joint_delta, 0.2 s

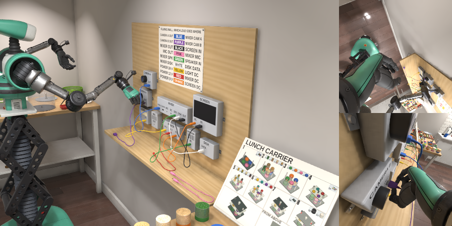R joints 49 21 -31 75 -8 -100 109, 636 -313 207, 44 -4 -90, 0 -100 5, 7, tips 19 31 107, 18 61 108, 7 45 62, -10 44 55, -22 42 51. L joints -22 83 43 120 117 -75 134, 406 254 408, 35 -91 -21, -10 -25 96, 20, tips 15 -29 124, 21 -64 125, 4 -65 125, -12 -65 122, -28 -67 109. Torso joints 391. Base. Camera -287 -2119 737, 51 82 -28, 85 -53 1

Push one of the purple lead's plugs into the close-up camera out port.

R498499500500500499501493t502523486i506477483m500500500r500500500l500500500 L500502499499501501500501t500500500i500500500m500500500r500500500l500500500
